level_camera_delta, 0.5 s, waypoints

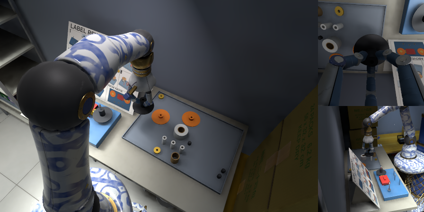R -36 581 472, 1 100 0, -54 0 84, 16, tips 0 -16 146, 15 9 146, -13 7 146. Camera 756, 3 79 61, 100 -4 0

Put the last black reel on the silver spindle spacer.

R379499537500499501485t500520489i475486483m524488484
